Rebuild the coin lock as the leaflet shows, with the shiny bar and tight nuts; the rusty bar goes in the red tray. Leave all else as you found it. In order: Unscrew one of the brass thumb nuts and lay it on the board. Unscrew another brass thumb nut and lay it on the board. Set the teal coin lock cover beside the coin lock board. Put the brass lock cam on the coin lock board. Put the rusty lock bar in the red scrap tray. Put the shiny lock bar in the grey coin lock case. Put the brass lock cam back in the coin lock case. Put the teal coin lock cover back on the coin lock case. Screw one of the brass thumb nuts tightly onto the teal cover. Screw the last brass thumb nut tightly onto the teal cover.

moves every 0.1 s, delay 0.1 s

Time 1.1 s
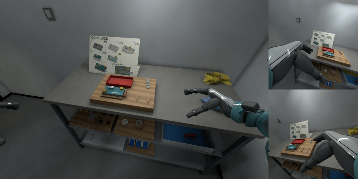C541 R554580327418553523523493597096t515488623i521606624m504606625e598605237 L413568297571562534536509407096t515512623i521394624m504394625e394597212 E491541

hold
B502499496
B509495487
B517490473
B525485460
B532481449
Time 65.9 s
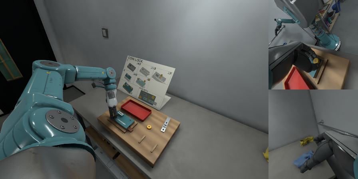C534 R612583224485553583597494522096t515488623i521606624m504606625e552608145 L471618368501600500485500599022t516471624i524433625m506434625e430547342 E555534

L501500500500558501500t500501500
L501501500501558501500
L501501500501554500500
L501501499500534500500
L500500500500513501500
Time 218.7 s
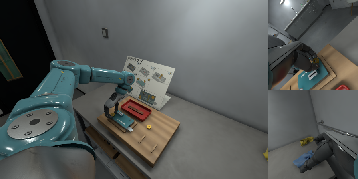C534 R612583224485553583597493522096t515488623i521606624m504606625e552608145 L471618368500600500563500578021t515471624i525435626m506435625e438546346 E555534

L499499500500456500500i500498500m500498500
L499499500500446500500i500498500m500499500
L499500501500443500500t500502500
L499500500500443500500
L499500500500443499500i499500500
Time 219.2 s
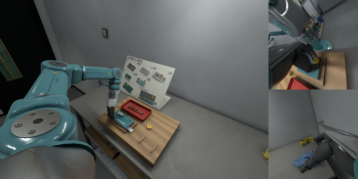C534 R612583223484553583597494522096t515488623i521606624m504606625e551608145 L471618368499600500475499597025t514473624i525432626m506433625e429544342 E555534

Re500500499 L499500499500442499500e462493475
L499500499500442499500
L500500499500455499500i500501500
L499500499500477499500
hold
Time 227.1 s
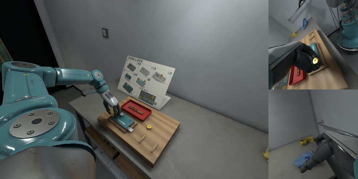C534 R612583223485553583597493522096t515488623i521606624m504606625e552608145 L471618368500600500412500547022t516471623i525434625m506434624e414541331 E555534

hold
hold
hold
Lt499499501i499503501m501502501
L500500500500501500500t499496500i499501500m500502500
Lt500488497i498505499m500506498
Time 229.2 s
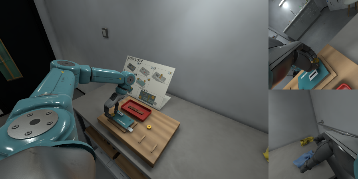C534 R612583223485553583597493522096t515488623i521606624m504606625e552607144 L471618368500600500571500570017t516469624i524436625m506437625e438545346 E555534

Lt501483494i499508497m500508496
Lt500491498i499504499m500504499
L500500500500499500500t500501500i499500500m500500501
L500500500500493500500i500499500m500499500
L500499500500484500500t500502500i500498500m500498500
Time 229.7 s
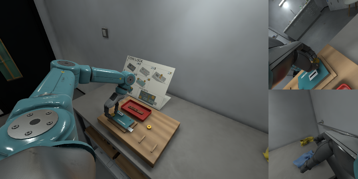C534 R612583223485553583597493522096t515488623i521606624m504606625e552608144 L471618368500600500568500573020t516470624i523435625m506436625e438546346 E555534

L500499500500471500500
L499500500500456500500
L499500500500446500500
L499500501500443500500
L499500500500442500500
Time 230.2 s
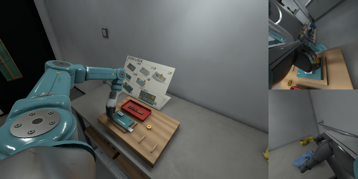C534 R612583223484553583597494522096t515488623i521606624m504606625e552607144 L471618368500600500496500600022t516471624i523434625m506434625e432545343 E555534

L499500500500442499500m500499500
Re500500501 L499500500500442499500e462493475
L498500499500443500500t500501500
L500500499500455499500
L499500499500477499500
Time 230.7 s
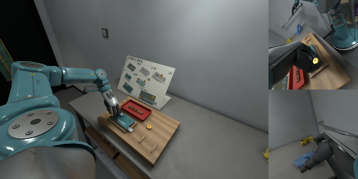C534 R612583224484553583597493522096t515488623i521606624m504606625e552608145 L470618368499600500415500552023t515472624i524434625m506434625e415542332 E555534

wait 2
Lt500501500
L500500500i500499500
Lm501499500
Lt500499500i500501500m501501500
Lt500495499i500502500m500503499
Lt500499500i500501500m500502500
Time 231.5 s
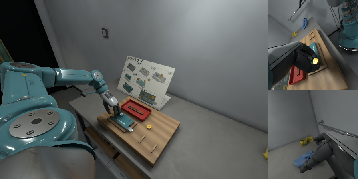C534 R612583224484553583597494522096t515488623i521606624m504606625e552608145 L470618368500600500412500547024t515472624i524434625m507434625e414541331 E555534

L500500500500501500500t500499500m500501500
L500500500500507500500t501492498i500504499m500504498
L500500500500516500500t501484496i499508498m500508497
L501501500500529500500t501482494i499509497m499509496
L501500500500544500500i499509498m499509497
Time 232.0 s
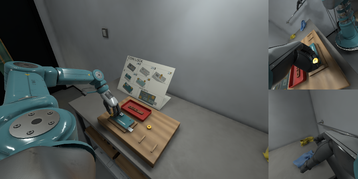C534 R612583223485553583597493522096t515488623i521606624m504606625e552608145 L470618368500600500421500561017t516468623i524436625m506436624e418542334 E555534

L501500500500554501500t501483495
L501500500500557501500
L501500500500558500500
L501501500500558500500
L501501499500558501500t500484494
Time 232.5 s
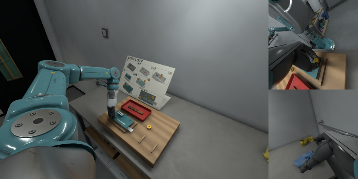C534 R612583224485553583597494522096t515488623i521606624m504606625e552608145 L471618368501600500506500600016t516468624i524436625m505437625e434546344 E555534

L501500499501558501500t500486495i499507497m501507497e515499507
L500500500500546501500t499487496i499507498m501506498
L500500500500523500500
L500501500500506500500t500484495i498508498m500508497
hold
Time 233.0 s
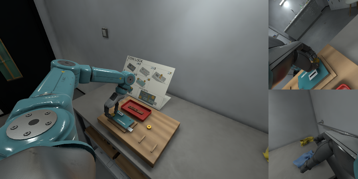C534 R612583224484553583597494522096t515488623i521606624m504606625e551608145 L471618368500600500571500571017t516468624i524437625m507437625e438545346 E555534

Lt500483495i498509498m499509497
Lt500487496i499507498m500507498
L500500500t500496499i500502499m500502499
L500500500500497500500t500501500i500499500m500499500
L500500500500489500500t500501500i500498500m500498500
L500500500500478500500t500502500i500498500m500498500
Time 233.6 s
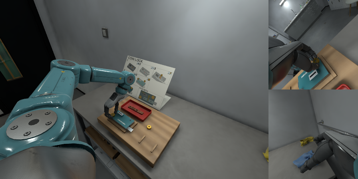C534 R612583223484553583597494522096t515488623i521606624m504606625e552608145 L471618368500600500566500575020t516470624i524435625m506435625e438545346 E555534

L499500500500463500500
L499500500500450500500
L499499501500444500500
L499499500500443500500
L499500500500443500500m500499500
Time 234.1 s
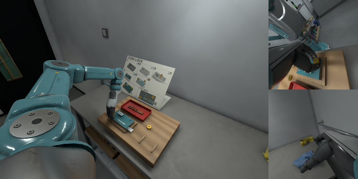C534 R612583223484553583597494522096t515488623i521606624m504606625e552608145 L471618368499600500486500599023t516472624i524434625m506434625e431545343 E555534

L499500500500443499500t500501500
L499500499500442499500i500499500e460492473
L499500499500446499500
L500500499500466499500t500501500
L500500499500487499500
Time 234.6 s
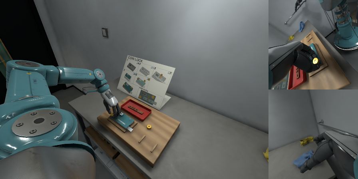C534 R612582223484553583597494522096t515488623i521606624m504606625e552607145 L470617368500600500413500549024t516472624i524433625m506433625e414540331 E555534

Lt499501500
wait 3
Lt500498500i500502500m500503500
Lt500499500i500501500m500501500
L500500500500501500500t501492499i499503500m500504499
L500500500500503500500t500498500i500503500m500502500
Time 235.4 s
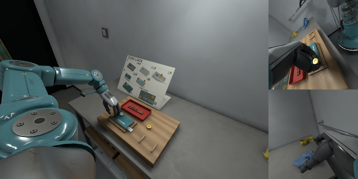C534 R612583223485553583597494522096t515488623i521606624m504606625e552607145 L470617368500600500412500548022t515471624i524434625m506435625e414540331 E555534

L500500501500511500500t500495499m500503499
L500500500500522500500t501488496i499506498m500507497
L501501500501537501500t502482494i498508497m499510496
L501500500501550501500t501483494
L501500500500556500500t500483495i499509498m500509497
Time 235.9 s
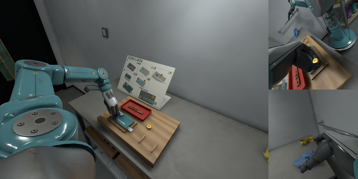C534 R612582223485553583597494522096t515488623i521606624m504606625e552607144 L470617368500600501447500585017t517469623i523436625m505437624e423543338 E555534

L501500500499557500500e535507521
L501500500500558501500
L501500500501558501500t499482494
L501500500500558501500t499484495i499507498m500508497
L501500500500554501500t499486496m500507498e513498506
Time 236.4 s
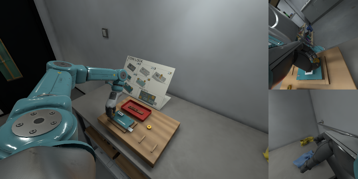C534 R612583224485553583597494522096t515488623i521606624m504606625e551608145 L471618368500600500546500589017t517469624i524437625m506437625e437546346 E555534

L500500500500534500500t499487496i499506498m500506498
L500500500500513500500t498488496i499505498
Lt498489497m500506498
Lt498490497i499504499m500505498
Lt499488496i499505498m500506497
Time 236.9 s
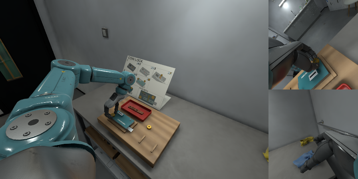C534 R612583224485553583597494522096t515488623i521606624m504606625e552608145 L471618368500600499571500570017t516469624i524437625m507437625e439545346 E555534

Lt499494498i499503499m500503499
L500500500501499500500t500499500i500501500m500500501
L500499500501493500500t500501500i500499500m500499500
L500499500500484500500t500501500i500498500m500498500
L500500500500471500500t500502500i500498500
L500500500500456500500t500501500m500499500
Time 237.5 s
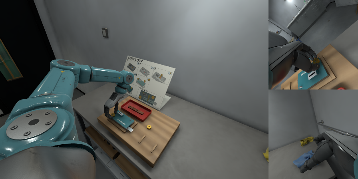C534 R612583223484553583597494522096t515488623i521606624m504606625e551608145 L471618368500600500553500585022t516472624i524434625m507434626e438545346 E555534

L499500500500446500500i500499500
L498499501500443499500m500498500
L499500500500443499500t500501500
L499500500500443499500
L499500500500442500500
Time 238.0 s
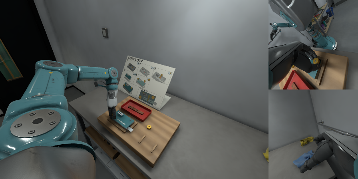C534 R612583223484553583597494522096t515488623i521606624m504606625e552608145 L471618368500600500456500590025t515473624i524433625m507432626e426544340 E555534

L499500499500442500500t500501500e460493472
L499500499500455499500
L500500499500477498500
hold
hold
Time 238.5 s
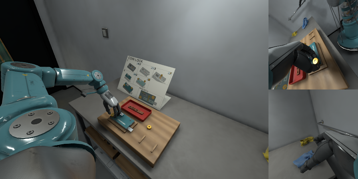C534 R612583224484553583597494522096t515488623i521606624m504606625e551608145 L470618368500600500412500547026t515473624i524433625m507432626e414541331 E555534

hold
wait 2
Lt500496500i500504500m500504499
L500500500500501500500t500496499i499501500m500503499
Lt500499500i500501500m500502500
L500500500500503500500t500499500i500501500
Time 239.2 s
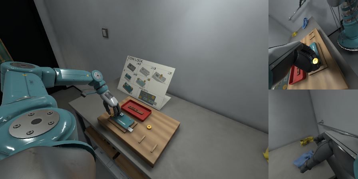C534 R612583224484553583597494522096t515488623i521606624m504606625e551608145 L470618368500600500412500548021t516471624i524435625m507434625e414541331 E555534

L500500500500511500500t500491498i500505499m499505498
L500500500500522500500t501486496i499507498m499507497
L501501500500537501500t500490497i499505498m500505498
L501500501500550501500t500489497i499506498m500505498
L501500501500556500500t500487496i499507498m500506498
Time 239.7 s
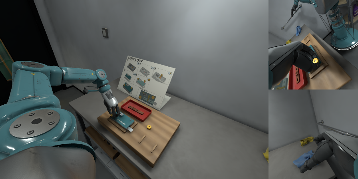C534 R612583224485553583597493522096t515488623i521606624m504606625e552608145 L471618368500600500438500579018t516469623i524436625m506436625e424543338 E555534

L501500500500557500500t501485495m500507497
L501500500500558500500t501483495i498509498m500508497
L501500500500558501500
L501500499501558501500t500483494m500509497
L501500499501554500500i499509497
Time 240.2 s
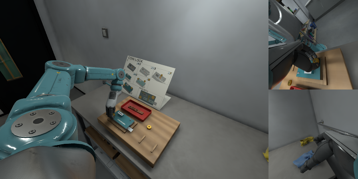C534 R612583224485553583597494522096t515488623i521606624m504606625e551608145 L471618368500600500536500593017t516468624i523437625m506436624e437546345 E555534

L501500499500535500500
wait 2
Lt499489496i499505498m499505498
hold
Lt500494498i499503499m500503499
Lt500499500i500501500m501500500
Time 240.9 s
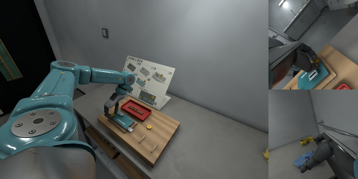C534 R612583224485553583597493522096t515488623i521606624m504606625e552608145 L471618368500600500571500571018t516469623i524437625m506436625e438546346 E555534

L500499500500494500500t500501500i500499500m501499500
L500499500500484500500t500501500i500499500m500498500
L500499500500470500500t500501500i500499500
L499500501500456500500i500499500
L499500501500446500500
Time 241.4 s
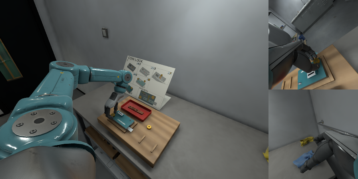C534 R612583224484553583597494522096t515488623i521606624m504606625e551608145 L471618368500600500537500593022t516471624i524435625m506434625e436546345 E555534

L499500500500443500500
L499500500500443500500
L499500500500443500500t500501500i500499500m500499500
Re501500500 L499500500500443499500e462493476
L499500499501442499500t499501500
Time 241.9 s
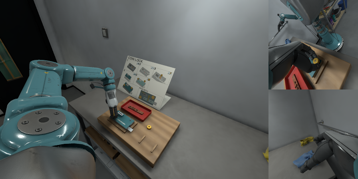C534 R612583223484553583597494522096t515488623i521606624m504606625e551608145 L470618368499600500438499579024t516472624i524433625m506433625e422543337 E555534

L500501499500455499500
L499500499500477499500
Lt500501500
hold
Lt500501501
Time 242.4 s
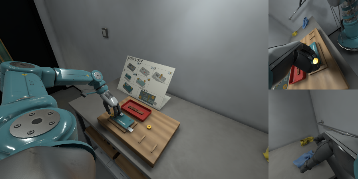C534 R612583223484553583597493522096t515488623i521606624m504606625e552608145 L470618368500600500412500547025t515473624i524433625m506433625e413541330 E555534

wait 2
Lt500496500i500504500m500504500
L500500500500501500500t500494499i499501500m500502500
Lt500498500
L500500500500503500500t500497499i499501500m500501500
L500500500500511500500t501490497i499505499m500505498
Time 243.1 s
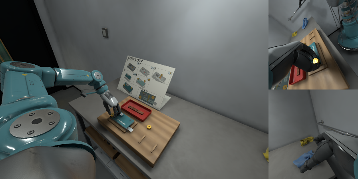C534 R612583223485553583597494522096t515488623i521606624m504606625e552608145 L470618368500600500412500548021t515471624i523434625m506435625e414541331 E555534

L500500500500522500500t501482494i499509498m500509497
L501501500500537501500t501481494i499510497m500509496
L501501500500550501500
L501500500500556500500m499509497
L501500500500557500500
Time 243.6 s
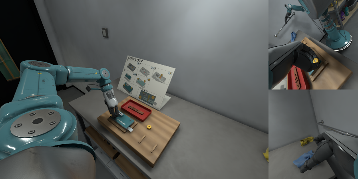C534 R612583223485553583597494522096t515488623i521606624m504606625e552608145 L471618368500600500456500590017t516468624i524437625m507437624e427544341 E555534

L501500500500558501500
L501500500500558501500
L501500500500558501500e518500508
L501500499500554500500t500483495i499508498m500507497
L500500500501535500500t500484495
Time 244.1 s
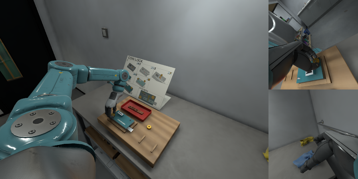C534 R612583223484553583597494522096t515488623i521606624m504606625e552608145 L471618368500600500555500584016t516468624i524437625m506437625e438545346 E555534

L500500500t500485495
Lt500487496i499507498m500506498
Lt500489496i499506498m500505498
Lt500490497i499505498m500504498
Lt500495499i500503499m500502499
L500500500500499500500t500499500i500500501m500501500
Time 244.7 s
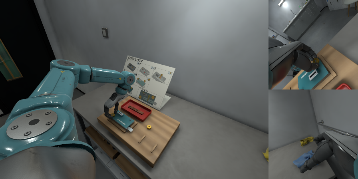C534 R612583223485553583597493522096t515488623i521606624m504606625e552608145 L471618368500600500571500571018t516469624i524436625m506436625e438545346 E555534

L500500500500493500500t500501500i500499500m500499500
L500499500500484500500t500501500i500499500m500499500
L500499500500471500500t500502500i500498500m500498500
L499500500500456500500i500498500m500498500
L499500500500446500500
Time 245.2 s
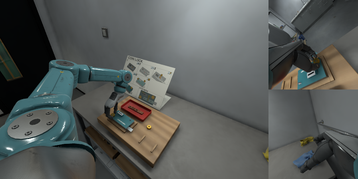C534 R612583223484553583597494522096t515488623i521606624m504606625e552608145 L471618368500600501537500593023t516471624i524434625m506434625e436545345 E555534

L498500500500443500500t500501500
L499500501500443499500t500501500
L499500500500443499500t500501500
L499500499500443499500t500501500
L499500499500442499500t500501500e461492472
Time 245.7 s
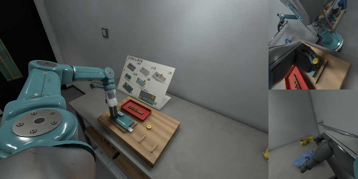C534 R612583223484553583597494522096t515488623i521606624m504606625e552608145 L471618368499600500438499579024t515472624i524433625m506433625e422542337 E555534

L499500499500455499500m501500500
L500500499500477499500t500501500
hold
hold
hold
